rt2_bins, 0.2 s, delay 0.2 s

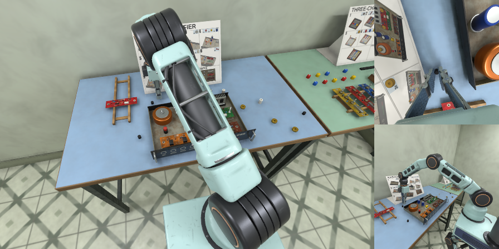R 647 129 25, 0 1 -100, -100 -2 0, 13. Base. Camera -9 120 644, 58 -12 -81, -21 -98 0

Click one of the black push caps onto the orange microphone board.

0 126 128 134 128 128 128 255 128 128 128
